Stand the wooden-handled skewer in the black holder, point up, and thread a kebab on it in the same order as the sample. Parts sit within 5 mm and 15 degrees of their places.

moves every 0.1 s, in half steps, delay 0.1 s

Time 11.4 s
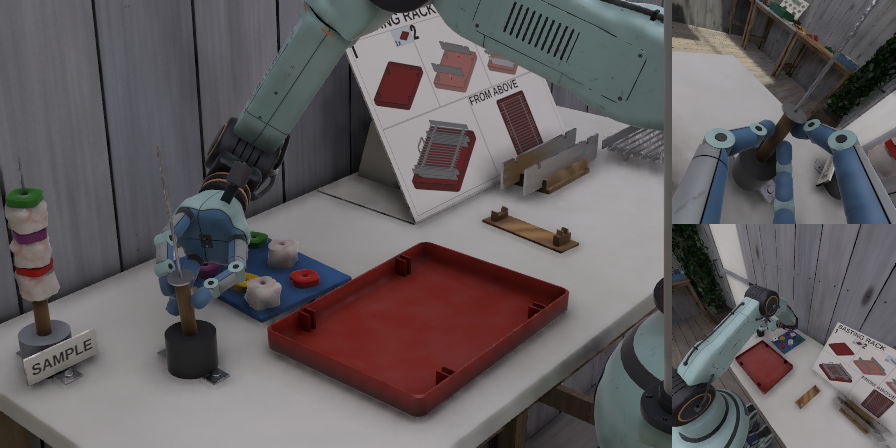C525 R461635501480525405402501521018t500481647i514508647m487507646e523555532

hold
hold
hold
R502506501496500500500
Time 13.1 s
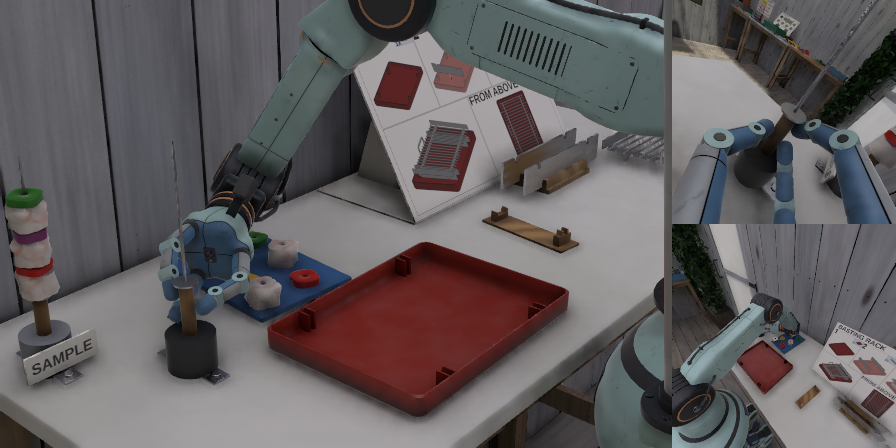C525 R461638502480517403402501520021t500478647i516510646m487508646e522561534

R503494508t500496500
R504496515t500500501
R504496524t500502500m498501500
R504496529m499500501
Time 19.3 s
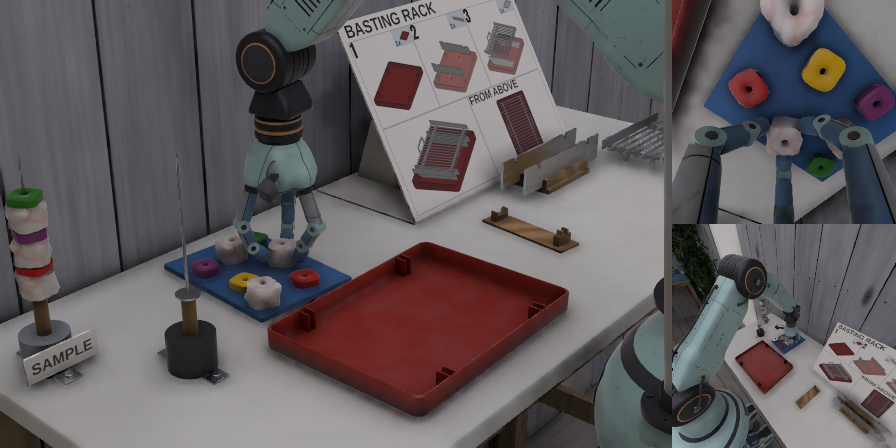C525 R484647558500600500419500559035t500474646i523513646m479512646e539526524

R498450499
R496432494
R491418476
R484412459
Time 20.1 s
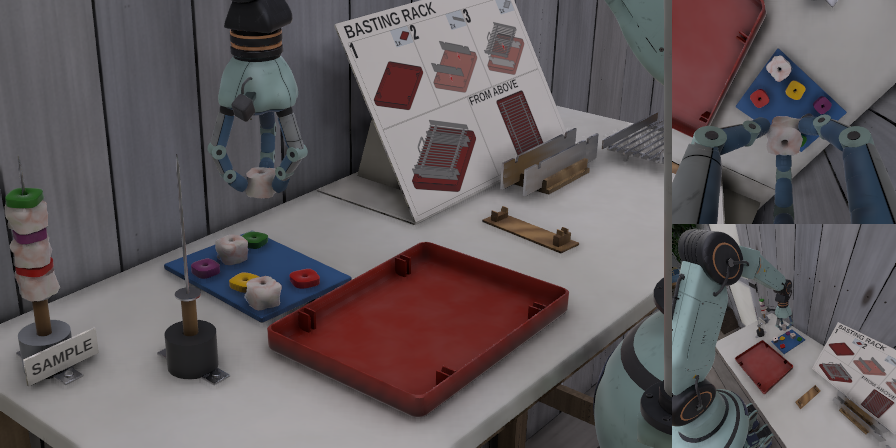C525 R478615543499600500419499559035t500475646i523513646m479512646e549511511

R475420440
R473418439
R474418437
R474422437
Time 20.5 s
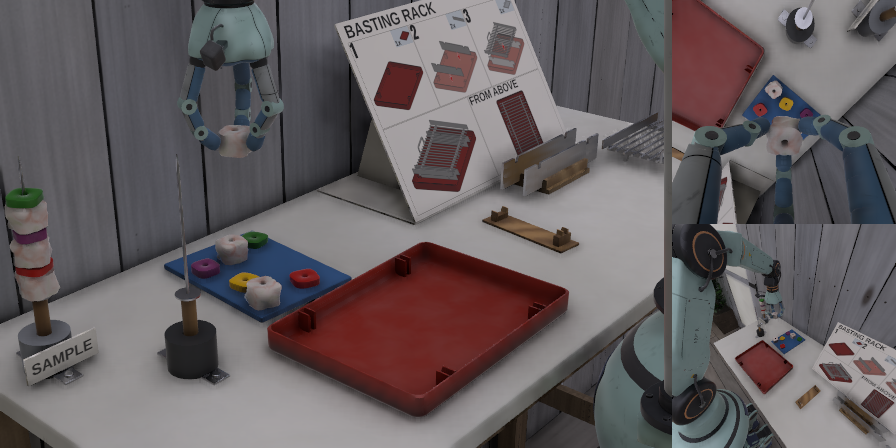C525 R473597529499600500419499559035t500475646i523513646m479512646e552507504

R471430429
R470442424
R470458424
R473476434
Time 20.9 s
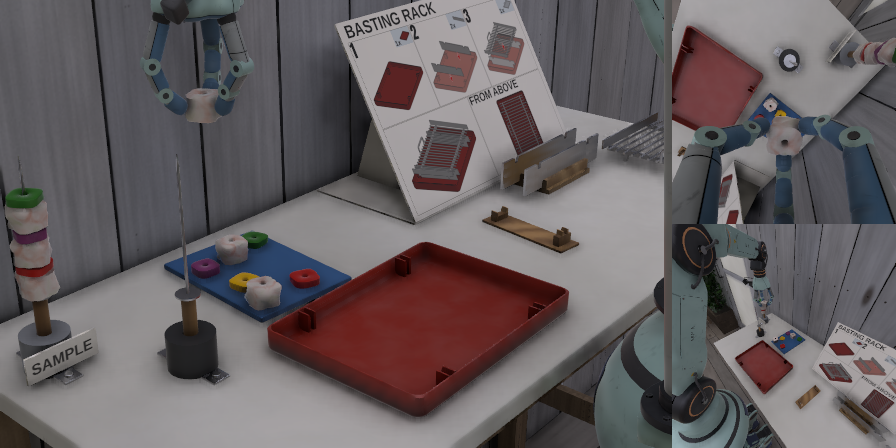C525 R466584513499600500419499559035t500475646i523513646m479512646e551507499

R479488450
R487496467498500499500
R492500483
hold
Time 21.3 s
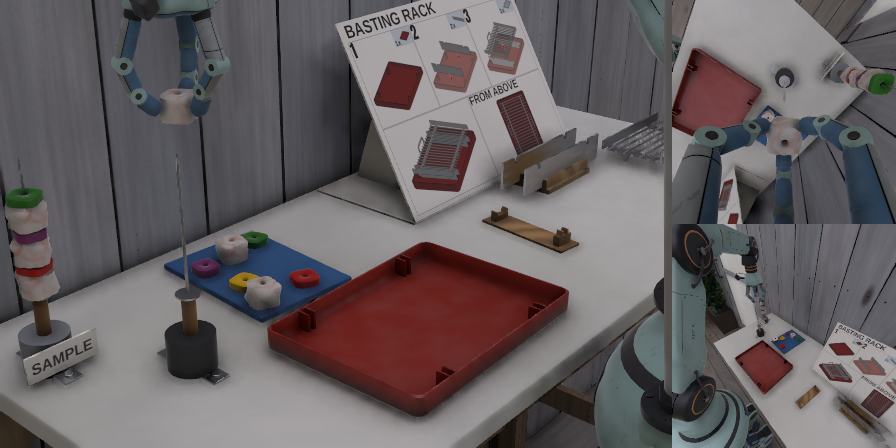C525 R463582505500600500419500559035t500475646i523513646m479512646e549508496

R500500500
hold
R501500498
R501508489
R499516479
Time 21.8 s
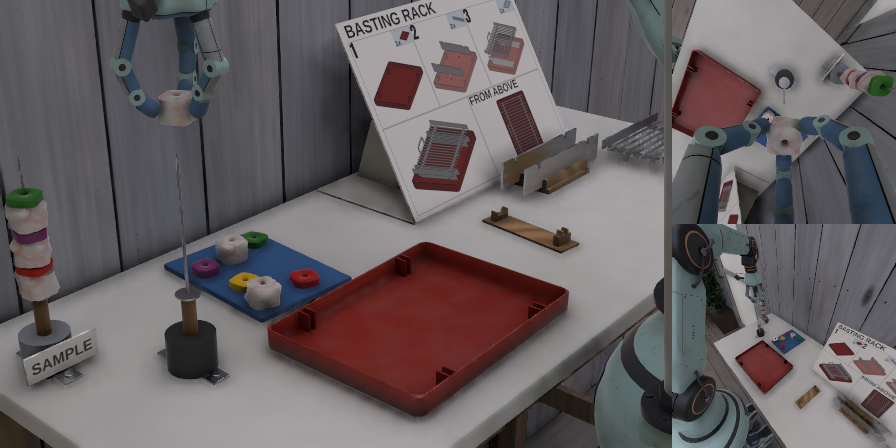C525 R463582505500600500419500559035t500475646i523513646m479512646e549508496

R499522473i493495497m506496498
R499526473
R501530485
R500532496
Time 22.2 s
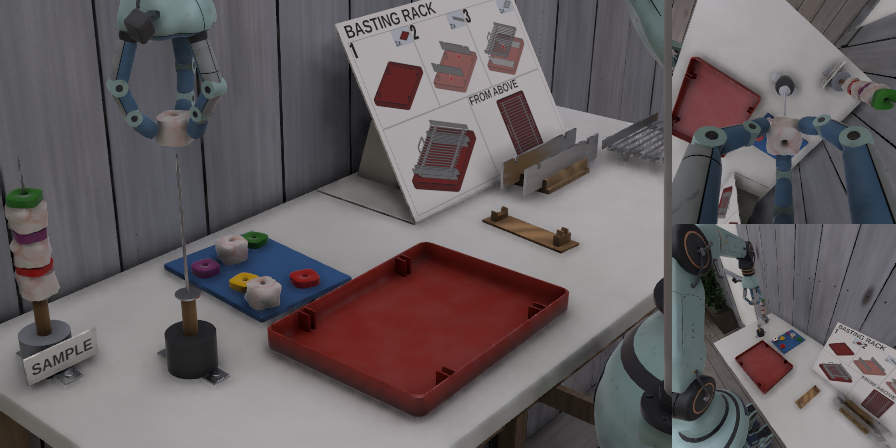C525 R463588499500600500419500559035t500474646i523512646m478512646e548508495

R500538500
R500548500
R500562500
R500574500
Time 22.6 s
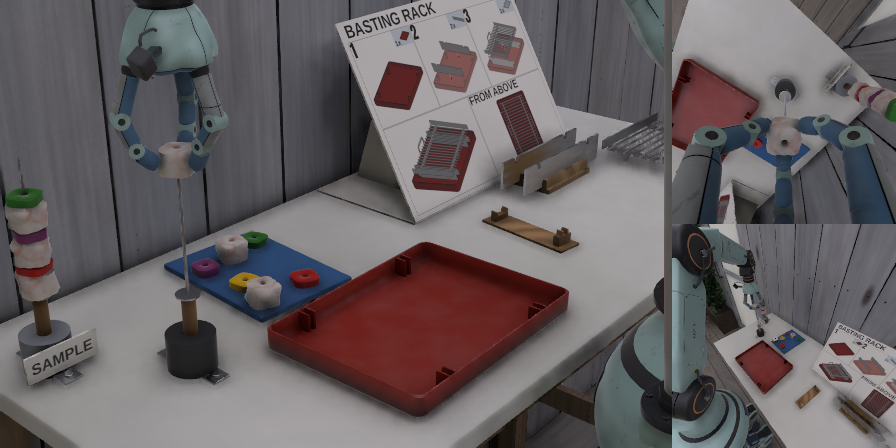C525 R463597499500600500419500559035t500474646i523512646m478512646e545510495

R500574500
R500568500
R500550500
R502534501
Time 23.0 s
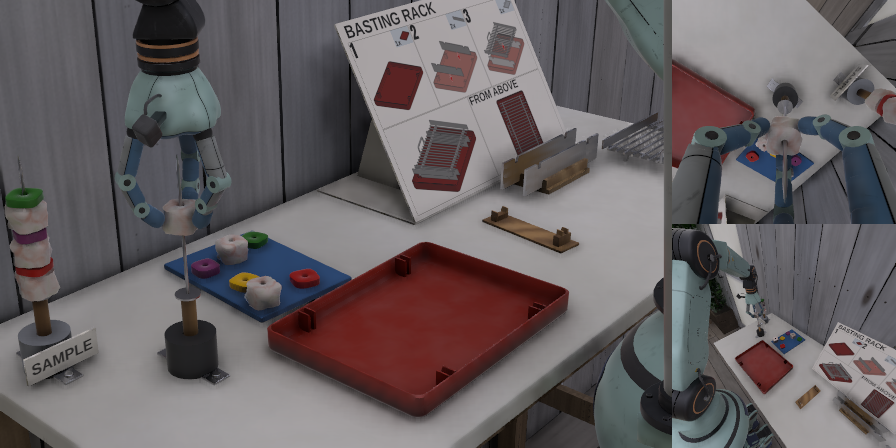C525 R463613499500600500419501559035t500474646i523512646m478512646e541513495

R500516500
hold
hold
hold
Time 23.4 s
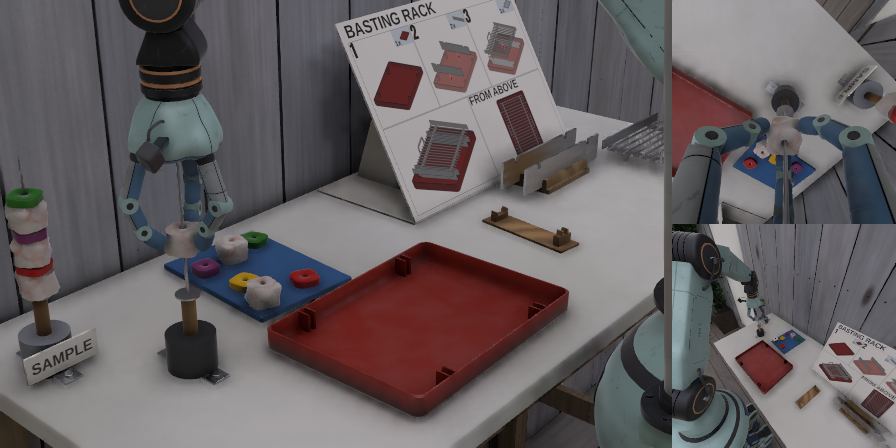C525 R463616499500600500419500559035t500474646i523512646m478512646e540514496

Rt500503499i497498499m503498499
Rt500499500i499500500m501500500
Rt500498500i502501500m498501500
Rt500496500i504502500m496502500
Rt500493500i506504500m493504500
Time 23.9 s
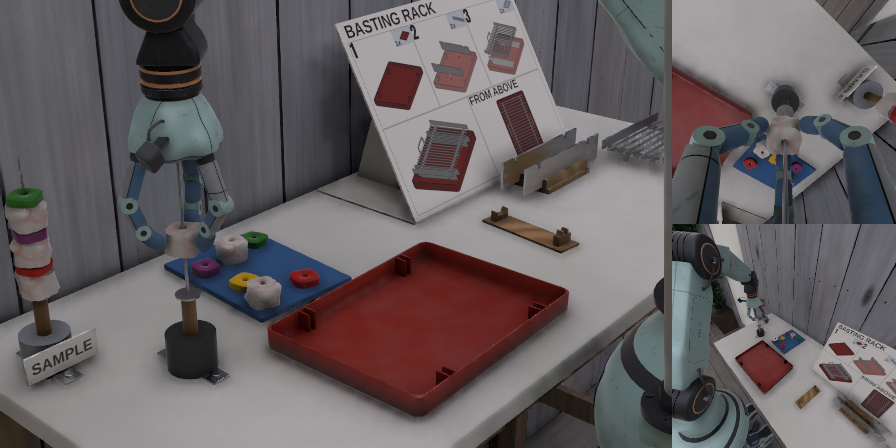C525 R463616499500600500419500559040t500472646i525514646m476513647e540514496

Ri504503500m494504500
Rt500497500
Ri501501500
hold
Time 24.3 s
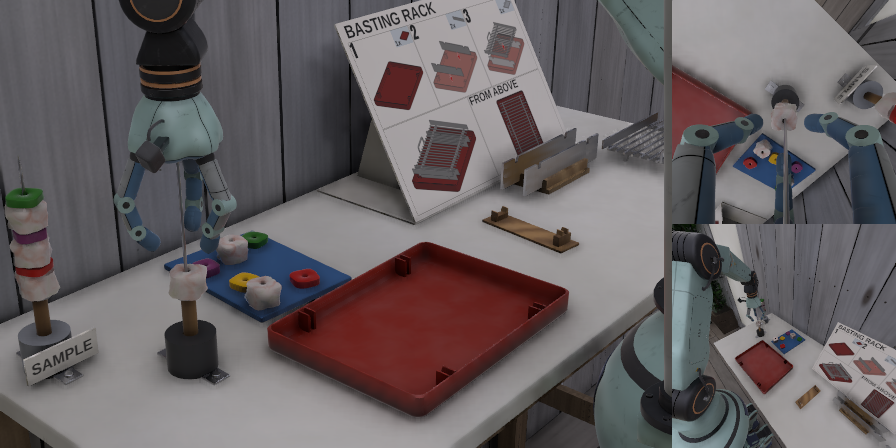C525 R463616499500600500419500559051t500466646i529517646m471517647e540514496

hold
R500486500
R501472503500502500500m501500500
R502466519500510500500t500503499i495498499m505497498
R504468537500520500500t500503500i498499500m503499500
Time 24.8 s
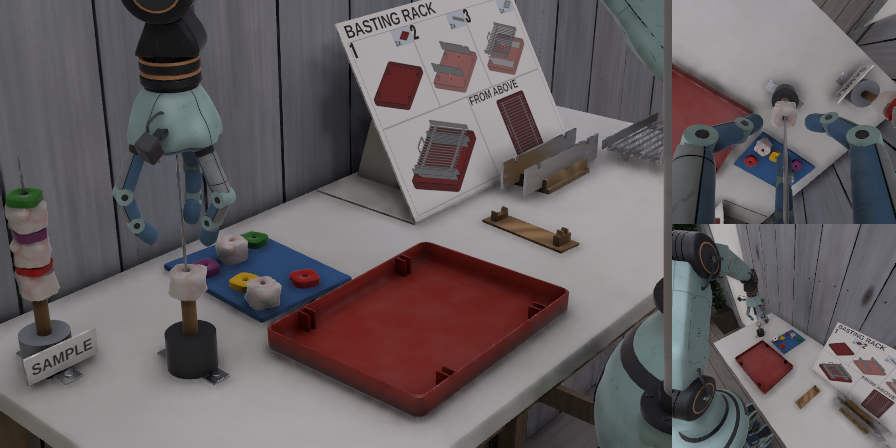C525 R463612500500600500420500560051t500466646i529517646m471517647e542512496

R509480557500528500500i497498499m504498499
R516494569500534500500t500499501i501500501m499500501
R530504576501538498500t500500501i500500501
R544508580501538498500
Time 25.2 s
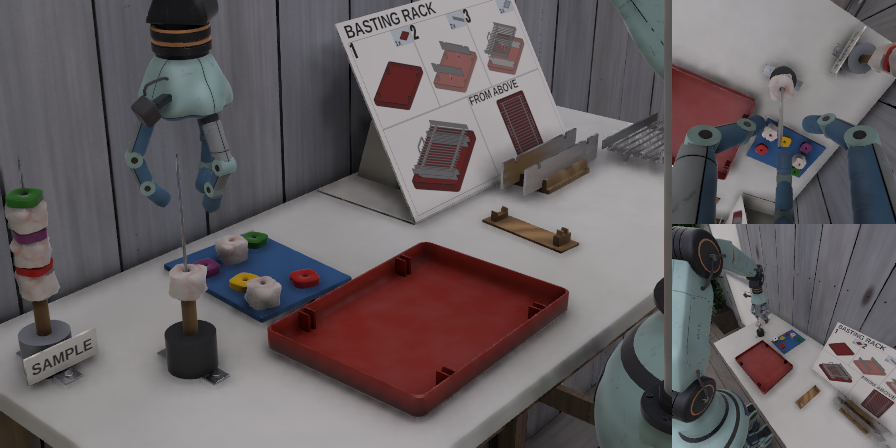C525 R466608513500600499436500576046t500468647i527515646m474515646e545511501

R559514581500536500500t500501500
R568520581502536501500
R568532576503534499500
R563548569501532498500
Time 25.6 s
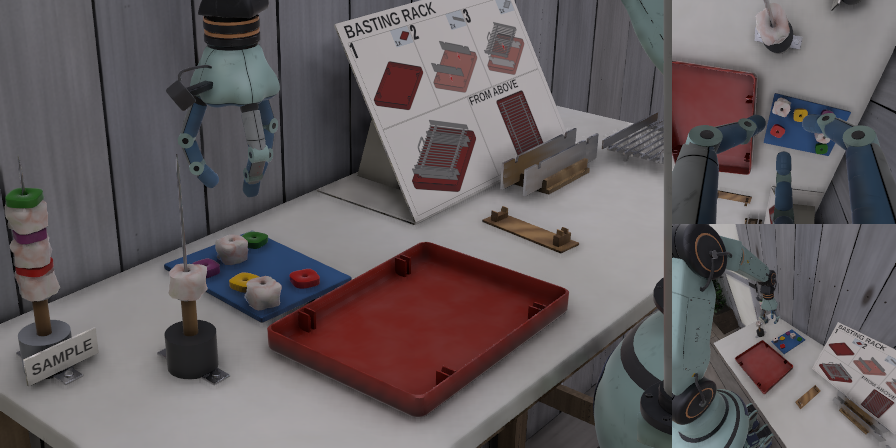C525 R479612531499600500459500591046t500469647i527516647m473515647e552508507

R552568558500528500500
R543580545500524500500
R532584531503520499500
R520578518503514499500
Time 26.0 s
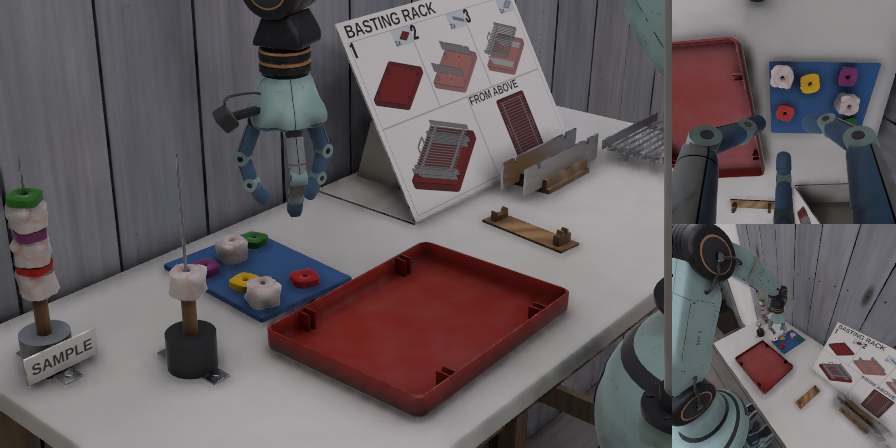C525 R490628542500600499479501598046t500469647i527516647m473515647e550511513

R510556507502508501500
R507536503500504500500
R504518502500502500500
hold
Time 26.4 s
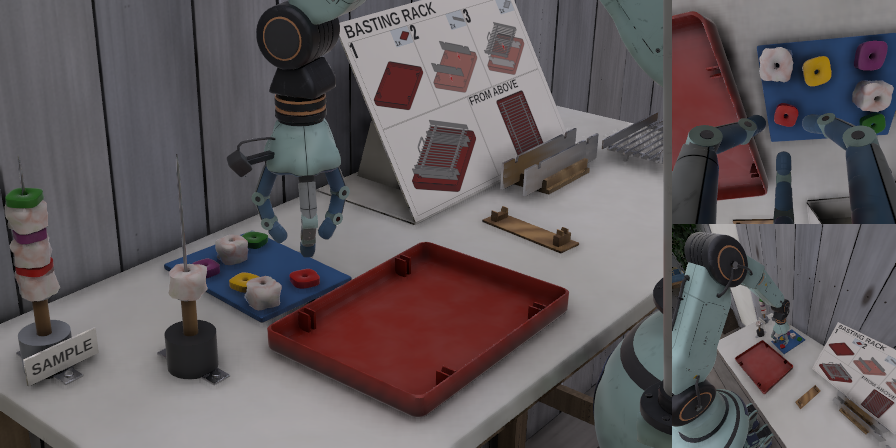C525 R492639544500600499484501599046t500469647i527515647m473515647e546515516

hold
hold
R499510502
R496520503
R496532503
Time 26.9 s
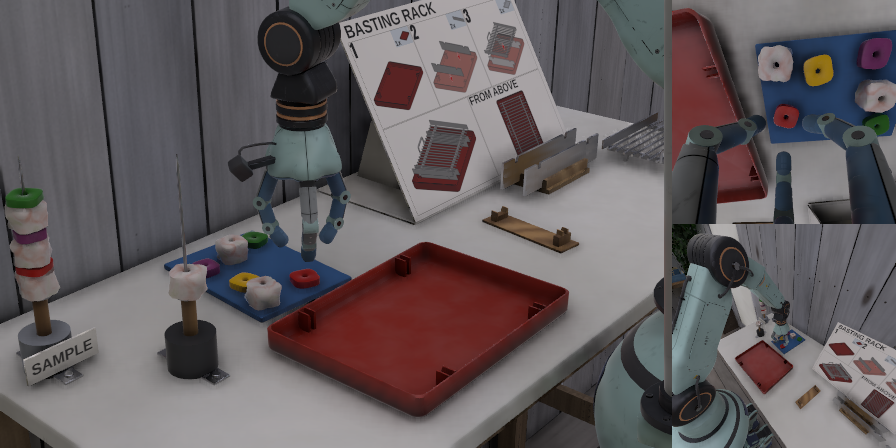C525 R492641544500600500484500599046t500469647i527515647m473515647e545516517

R497540501
R499538502
R500530500
R500522500
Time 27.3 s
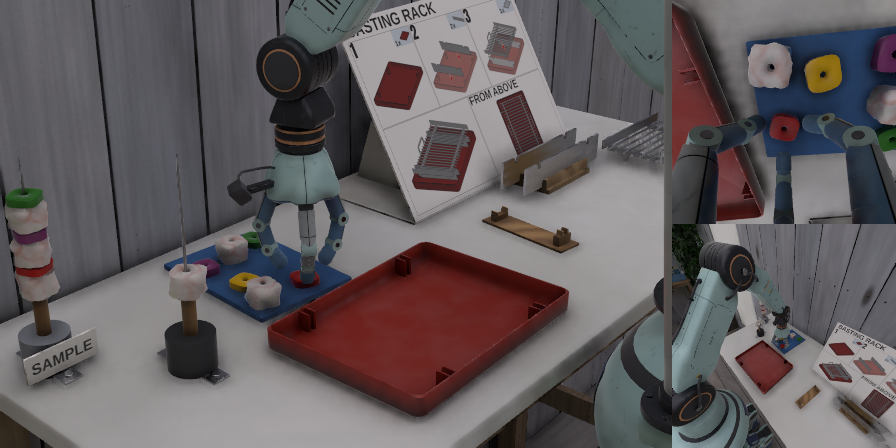C525 R492648545500600500484500599046t500469647i527515647m473515647e541520519

R500516500
R500508500
hold
Rm500501500
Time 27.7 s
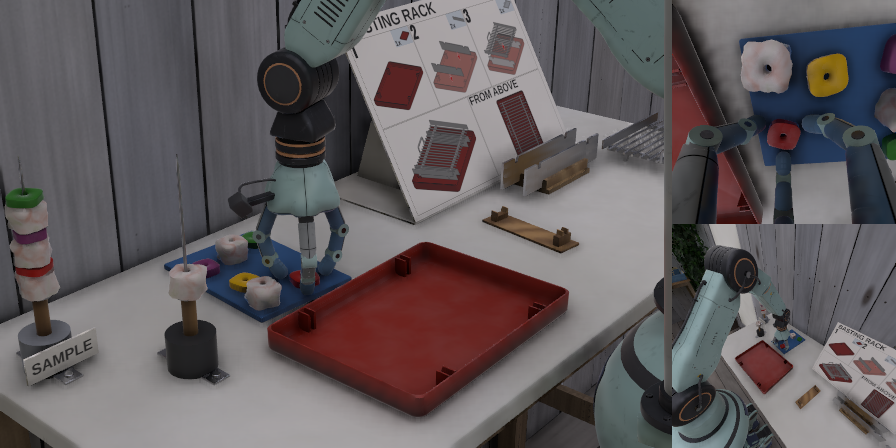C525 R492651545500600500484500599046t500469647i527515647m473515647e541521519

hold
Rt500507500i495497500m506498500
Rt500502499i498499499m502499499
Rt500505498i493496498m506497498
Rt500507498i490494497m509495497
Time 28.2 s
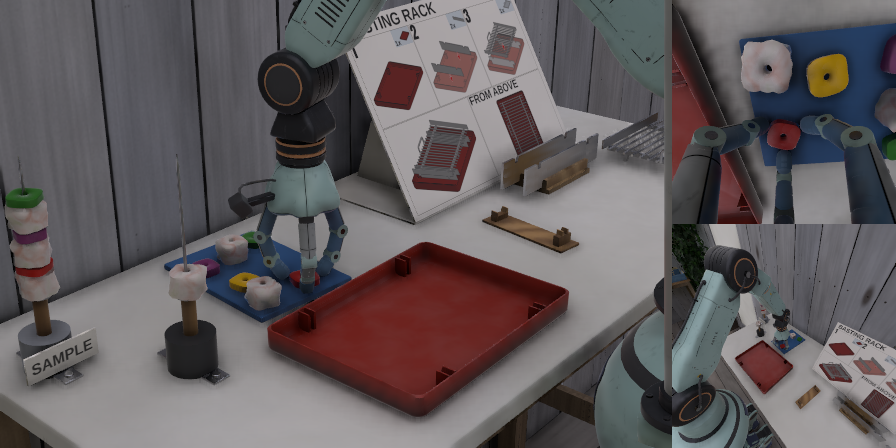C525 R492651545500600500484500599038t500473646i523514646m476514646e540521519

hold
Rt500505499
Ri494497498
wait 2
R500490500
R500474500
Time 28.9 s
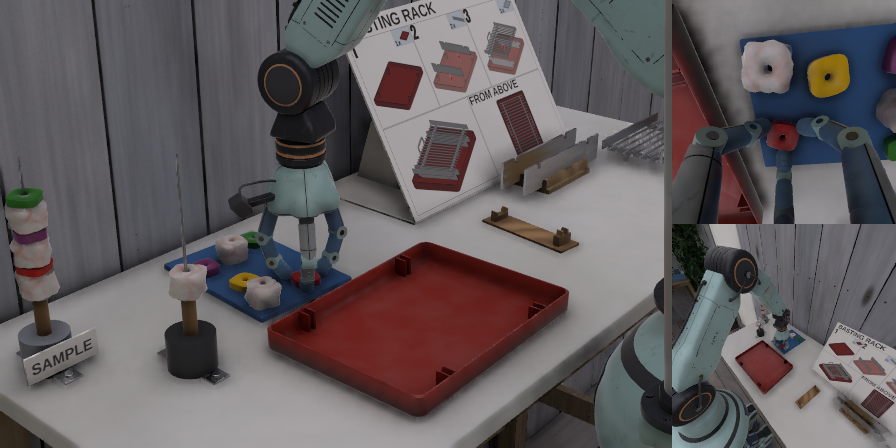C525 R492651544500600500484500599033t500476646i521512646m479512645e541521519

R500452500
R497436496500498500500
R489422486500490500500
R480414473500482500500
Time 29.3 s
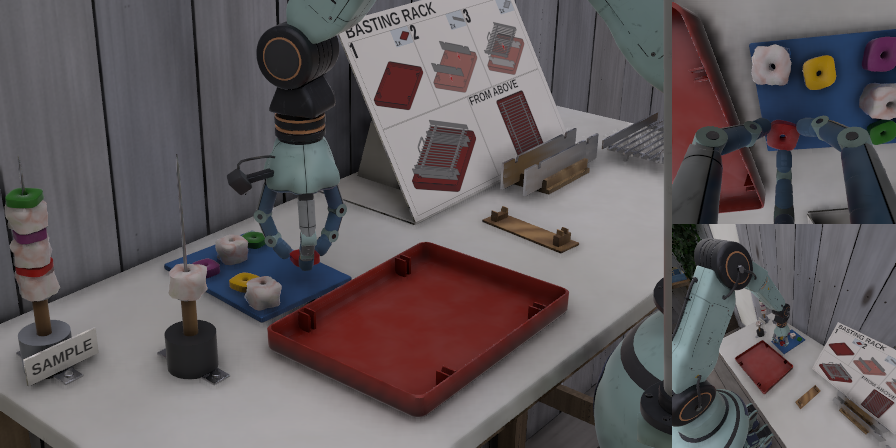C525 R491639544500600500483500598033t500476646i521512646m479512645e547514515

R473414463500474500500
R469416459499470497500
R468416456499468497500
R468416456500468500500
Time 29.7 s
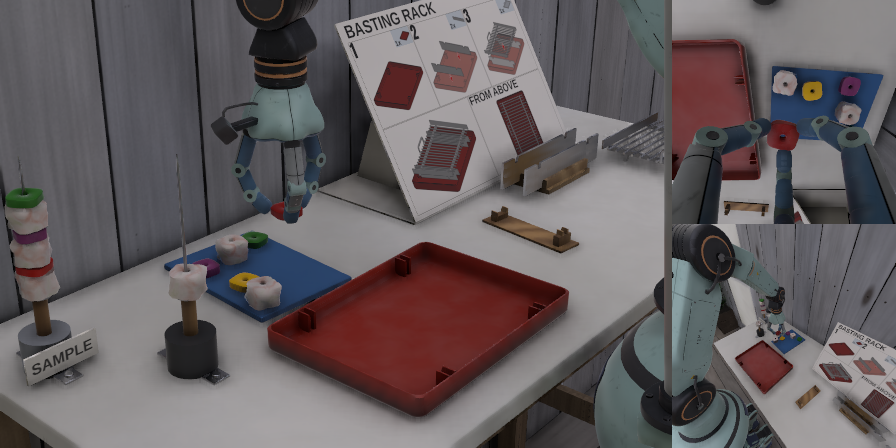C525 R485620536500600500463500593033t500476646i521512646m479513645e552508508

R468414456500470500500
R468416456498470499500
R468418456498468499500
R466420455498468499500
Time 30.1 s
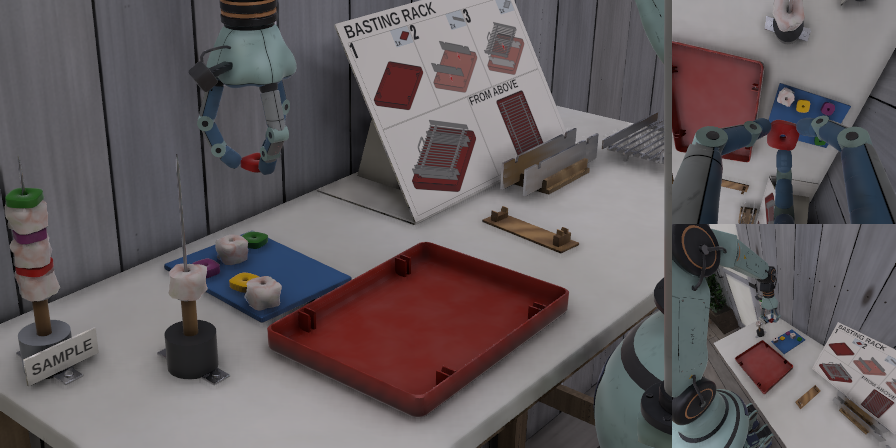C525 R478601526500600500442500582033t500476646i521512646m479513645e555505503

R461428446500470500500
R456442439500472500500
R454460439498474499500
R458478447498480499500
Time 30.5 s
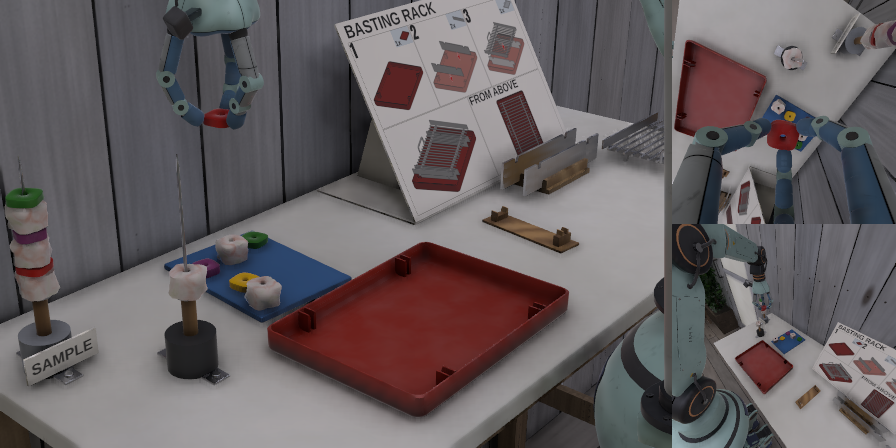C525 R469586514500600501425500567033t500476646i521512646m479513645e552506498

R469490459499486502500
R481496474499492502500
R491500487
hold
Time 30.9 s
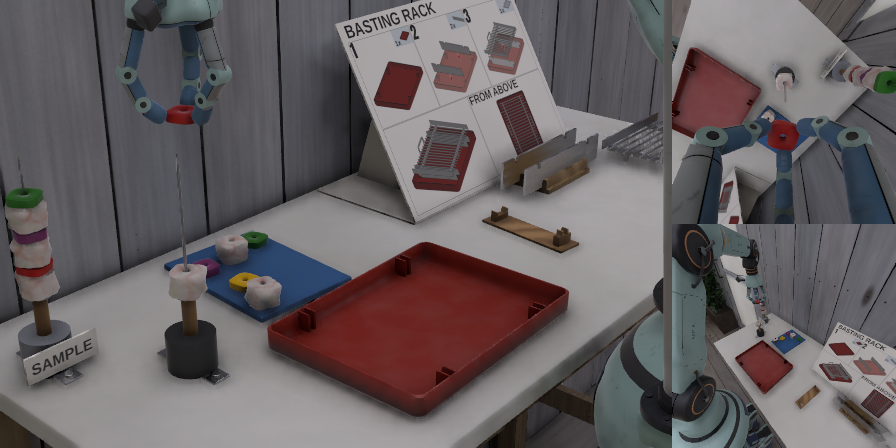C525 R463584506500600500419500559033t500476646i521512646m479513645e548508497

hold
hold
R501506489
R499514479
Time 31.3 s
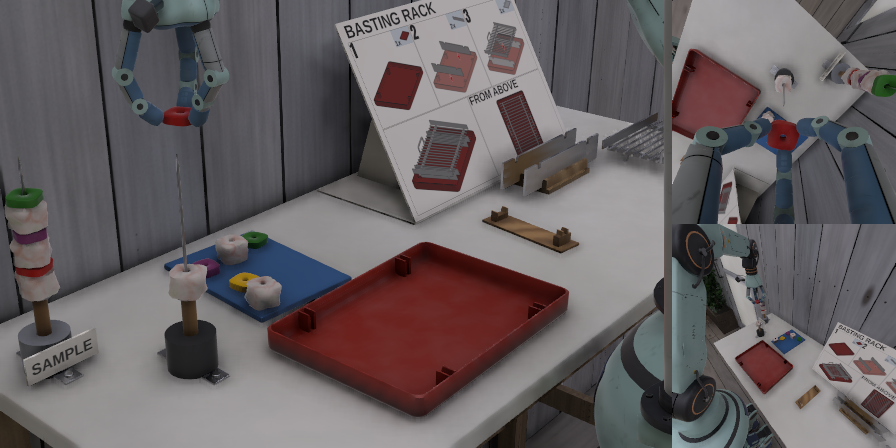C525 R463585505500600500419500559033t500476646i521512646m479513645e548508496

R498522472
R498526472
R497528483
R498530495
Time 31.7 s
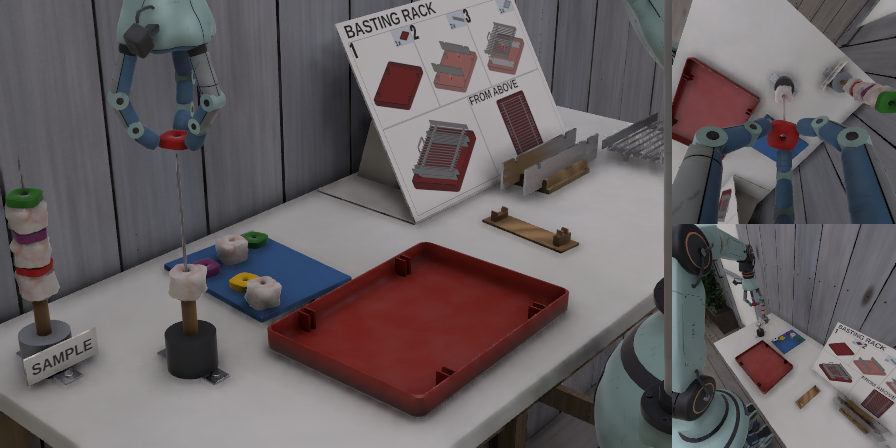C525 R462590500500600500419500559033t500476646i521512646m479513645e547508495

R500536500
R502542501
R500556500
R498566499
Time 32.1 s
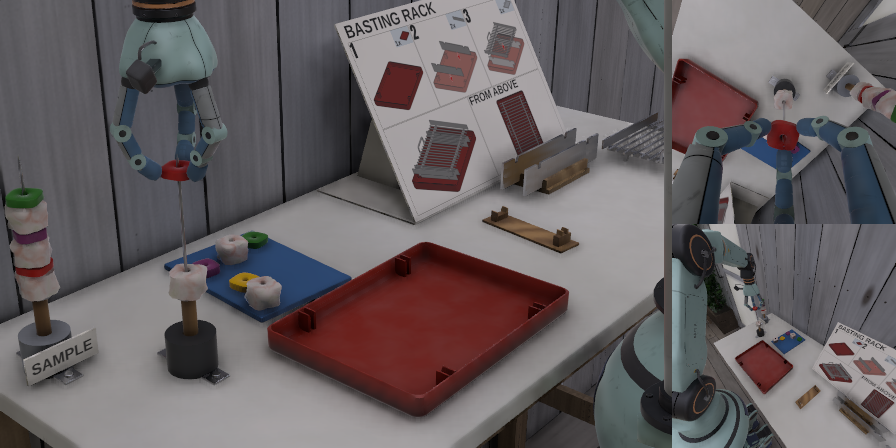C525 R462600500500600500419500559033t500476646i521512646m479513645e545510495

R500570500
R500564500
R500548500
R503532499
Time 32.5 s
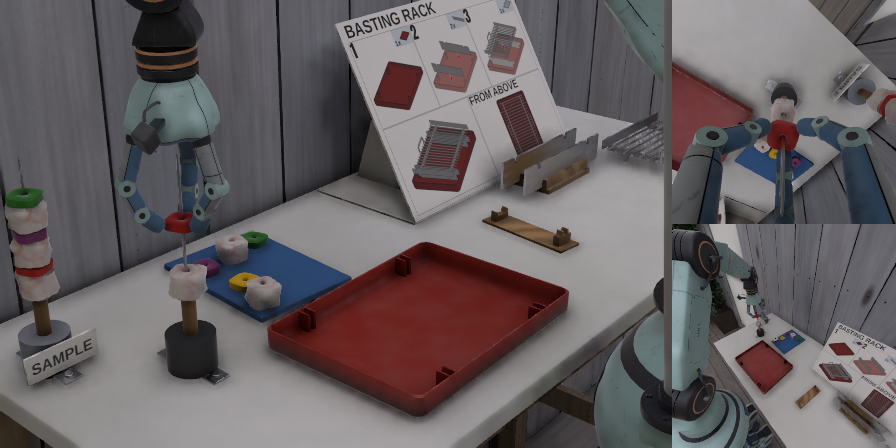C525 R462614499500600500419500559033t500476646i521512646m479513645e540513495

R500514500
hold
R500500500
hold
Rt500504499i496497499m504497499
Rt500501500i499499500m501499500
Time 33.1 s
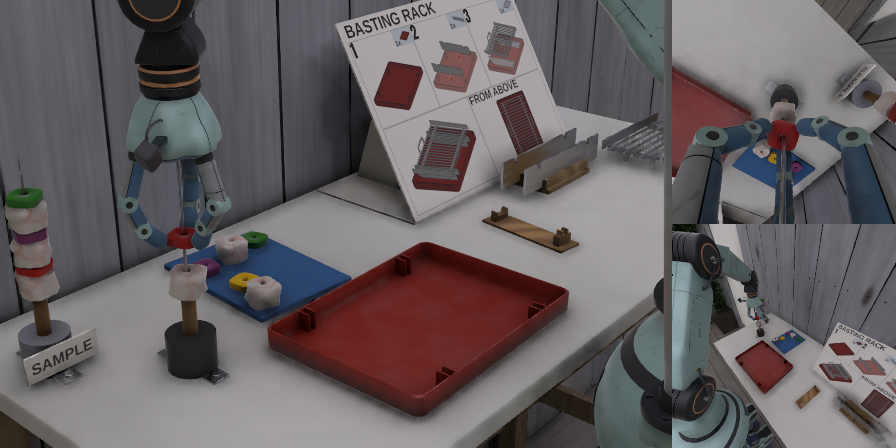C525 R462616499500600500419500559033t500476646i521512646m479513645e540514496

Rt500499500i501501500m499501500
Rt500497500i502502500m497502500
Rt500495500i504502500m496502500
Rt500496500
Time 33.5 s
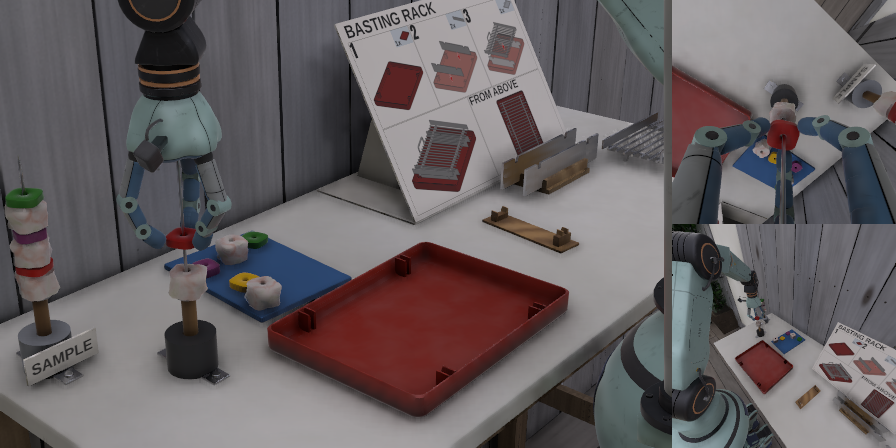C525 R462615499500600500419500559038t500473646i523513646m477514646e540514496

Rt500497500i503502500
Rt500498500i502501500
Ri502501500m499501500
hold
Rt500499500
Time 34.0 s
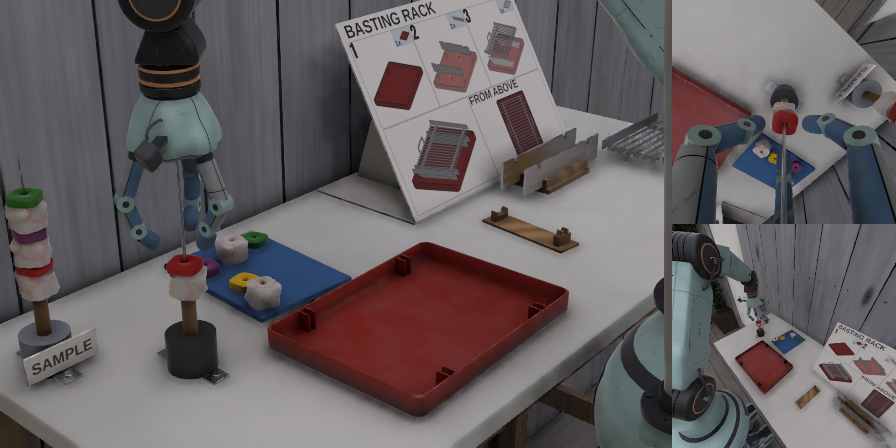C525 R462615499500600500419500559047t500469646i527516646m473516646e540514496

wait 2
R500488500
R500476504t500497500i503502500m497502500
R503468521500506500500
R504466544500516500500
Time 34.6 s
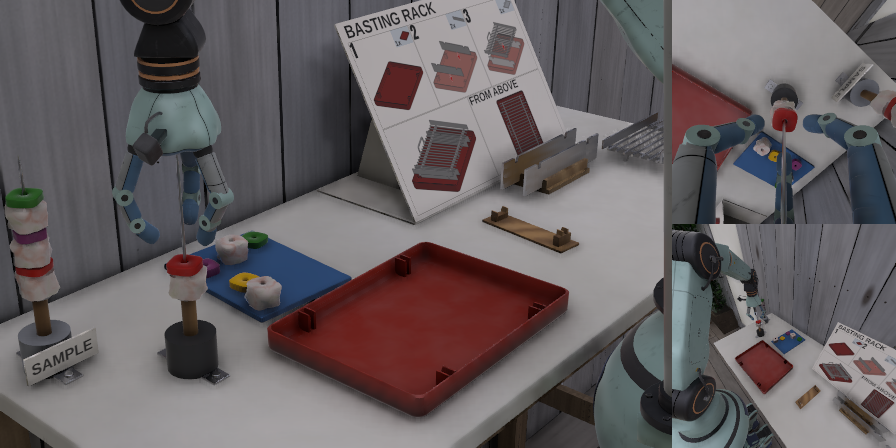C525 R463612500500600500420500560050t500467646i529516646m472517646e542512496

R507476570500526500500
R511492585500532500500
R518500584501534498500
R524506571501534498500
